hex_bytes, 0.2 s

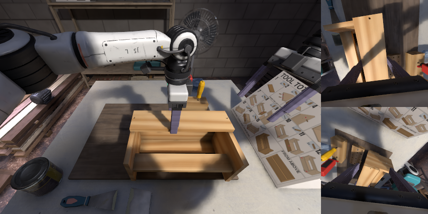R 320 271 305, -41 91 -11, 25 0 -97, 115. L 45 339 299, 0 100 0, 0 0 100, 90. Base. Head 0 43. Camera 533, 0 68 73, 100 0 0

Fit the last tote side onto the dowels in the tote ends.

800800800800800800196800800836800800800616800800800800800
